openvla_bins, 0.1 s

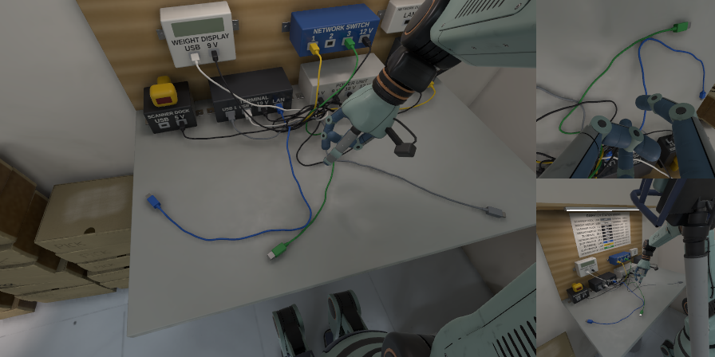R 132 -51 521, -38 56 73, -92 -28 -27, 34, tips 0 28 102, 20 11 147, -20 11 147. Base. Head -15 56. Camera 1371, 0 -56 -83

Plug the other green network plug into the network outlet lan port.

118 145 124 127 111 116 60 128 128 128 128 128 128 128 128 128 128 128 128 128 128
